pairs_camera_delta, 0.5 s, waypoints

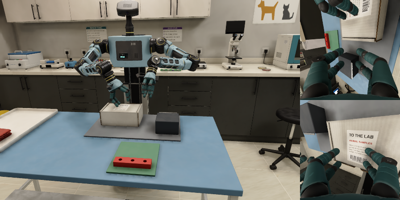R -154 4 1154, 48 85 22, -87 42 27, 58, tips 19 -32 131, 19 43 131, -19 42 131, -19 -30 131. L -18 -35 1147, -19 92 -36, 15 38 91, 28, tips 18 22 131, 19 -22 131, -19 -22 131, -19 22 131. Base. Camera 514, -2 -94 -33

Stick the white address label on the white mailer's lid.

R: position x=-97 y=-56 z=+9 rotation rx=-10.8 ry=-0.8 rz=+1.1 grip=-8 thumb thumb_x=+0 thumb_y=-1 thumb_z=+0 index index_x=+0 index_y=-9 index_z=+0 middle middle_x=+0 middle_y=-8 middle_z=+0 ring ring_x=+0 ring_y=-2 ring_z=+0 | L: position x=-1 y=-1 z=+0 rotation rx=+0.0 ry=+0.0 rz=-0.1 grip=-1 thumb thumb_x=+0 thumb_y=+0 thumb_z=+0 index index_x=+0 index_y=+0 index_z=+0 middle middle_x=+0 middle_y=+0 middle_z=+0 ring ring_x=+0 ring_y=+0 ring_z=+0 | base forward=+0 left=+0 turn_left=+0.0
